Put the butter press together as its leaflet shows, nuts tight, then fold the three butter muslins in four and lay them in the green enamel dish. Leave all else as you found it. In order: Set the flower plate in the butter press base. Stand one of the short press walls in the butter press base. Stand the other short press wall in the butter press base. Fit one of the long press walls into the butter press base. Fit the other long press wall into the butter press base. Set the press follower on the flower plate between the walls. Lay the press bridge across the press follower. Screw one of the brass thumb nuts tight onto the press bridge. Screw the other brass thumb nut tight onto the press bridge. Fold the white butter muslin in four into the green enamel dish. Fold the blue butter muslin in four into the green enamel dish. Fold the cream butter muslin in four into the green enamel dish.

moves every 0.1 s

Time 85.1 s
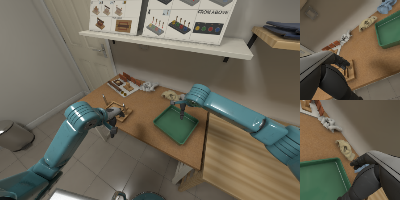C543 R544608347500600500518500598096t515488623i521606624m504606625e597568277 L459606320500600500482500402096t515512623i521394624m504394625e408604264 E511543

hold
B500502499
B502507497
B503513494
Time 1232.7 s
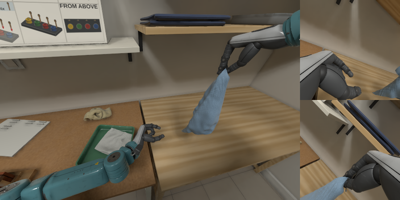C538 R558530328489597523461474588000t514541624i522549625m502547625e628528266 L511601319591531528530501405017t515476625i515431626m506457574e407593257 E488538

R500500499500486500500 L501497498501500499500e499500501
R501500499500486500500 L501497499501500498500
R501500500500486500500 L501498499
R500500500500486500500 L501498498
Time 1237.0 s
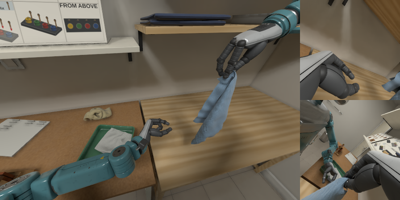C538 R557530322475597496404474487000t513541624i522548625m502548625e622525278 L520589319595521522522501402005t516468623i516440625m506456573e412591263 E488538

L516486510500510500500e504476523
L516488510499510501500t499505501
L517490508499510501500t499502501
L517492507500509500500
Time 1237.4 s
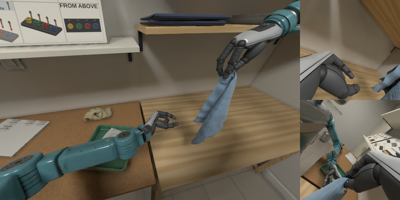C538 R557530322475597496404474487000t513541624i522548625m502548625e622525278 L527584323597522507507500400008t515470624i516437625m506456574e414581272 E488538

L517493507500509500500
L517495507500510500500
L518496506500510500500
L518498506500509501500
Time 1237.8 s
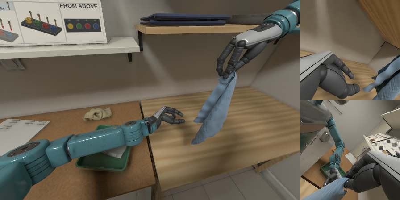C538 R557530322475597496404474487000t513541624i522548625m502548625e622526278 L535582325597522493493500400009t515470625i516437625m506456574e419574278 E488538

L519500504
L519501502
L520503499
L520504498500500500500
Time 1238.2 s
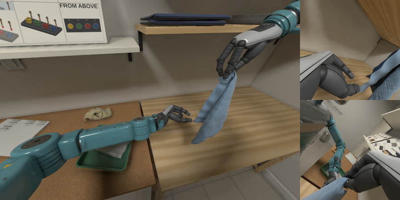C538 R557530322475597496404474487000t513541624i522548625m502548625e622525278 L543582326597522489489500401009t515470625i516437625m506456574e426572281 E488538

L518505497
L515505496e513504500
L511504497
L508503498
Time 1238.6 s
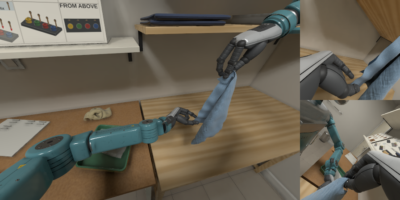C538 R557530322475597496404474487000t513541624i522548625m502548625e622526278 L549584325597523489488500401009t515470625i516437625m506456574e432574281 E488538

L504502499
hold
hold
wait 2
L502499500t500494500i500504501
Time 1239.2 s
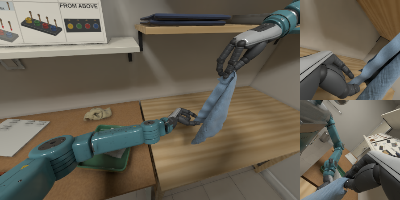C538 R557530322475597496404474487000t513541624i522548625m502548625e622526278 L550585324597523489489500401009t515470625i516437625m506456574e433575281 E488538

L504498499
L504498499t500494500i500505500
Lt500494500i501508500
Lt500495500
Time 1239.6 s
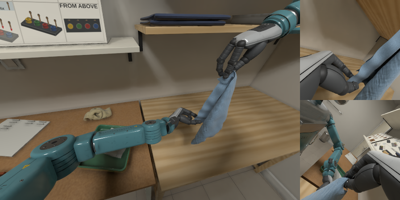C538 R557530322474597496404474487000t513541624i522548625m502548625e622526278 L552584324597523489489500401000t515464625i516442626m506456574e435574281 E488538

Lt500495500i501507499
Lt500498499
Lt501487495i502515494m500500498
Lt503476490i505526489m500500497
Lt504469485i507532483m500500497
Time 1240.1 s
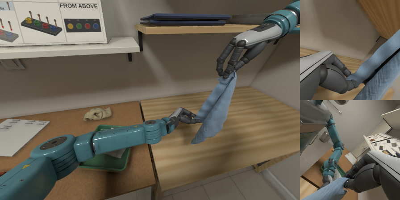C538 R557530322475597496404474487000t513541624i522548625m502548625e622526278 L552584324597523489489500401000t515461624i516448626m506456572e435574281 E488538

Lm500500497
Lm500500497
Lm500500497
Lm500500497
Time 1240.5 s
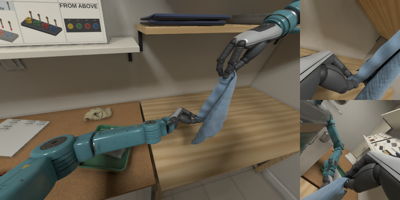C538 R557530322475597496404474487000t513541624i522548625m502548625e622526278 L552584324597523489489500401000t515461625i517448626m506456569e435574281 E488538

Lm500500497
Lm500500497
Lm500500497
L498499500m500500497
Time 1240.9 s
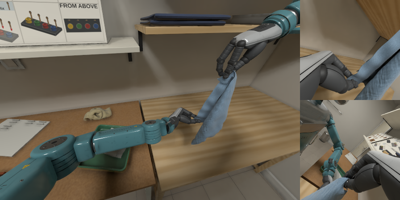C538 R557530322475597496404474487000t513541624i522548625m502548625e622526278 L552584324597523489489500401000t515461625i517448626m506456565e435574281 E488538

R503500501 L495498499500500502500m500499498
R506500502 L492497499501499504500
R509501503500501501500 L488496498502498506500m500499499
R512502504500502501500 L484494498502498508500
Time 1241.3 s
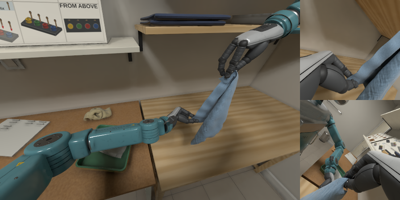C538 R559530323474596496404474487000t513541624i522548625m502548625e622526278 L548583324596528491490501400000t515461625i517448626m506455563e431571282 E488538

R515502505500503501500e504501493 L481492498503498509500
R516503506500503501500 L479489497503497510500e482467507
R516505506500503501500 L478487496503497512500
R516508507500503501500 L478484497503497512500
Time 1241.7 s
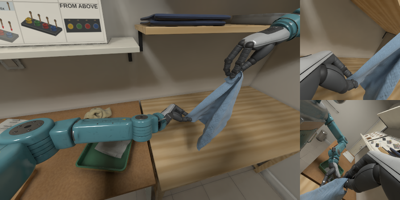C538 R566532326472596497404472492000t513541624i522548625m502548625e624527275 L539579323591542496494504400000t515461625i517448626m506455562e424558285 E488538

R516510507500503501500 L479483497503496512500
R514511506500503500500 L480482497503496512500
R513513506500503500500 L481480497503497512500
R511514506501503501500 L483478497503497512500e495455498
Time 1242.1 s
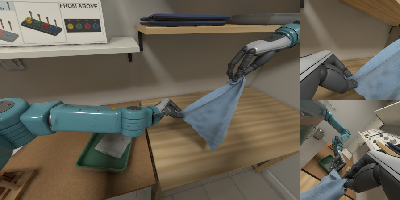C538 R572536328471596499404471496000t513541624i522548625m502548625e625530273 L530572322582557503499508400000t515461625i517448626m506455562e419542286 E488538

R510515505500504501500 L485477497503497512500
R509516505500504501500 L487476497503496512500
R507518505500503501500 L488475498503496512500
R505519505500503501500 L489474499503497513500
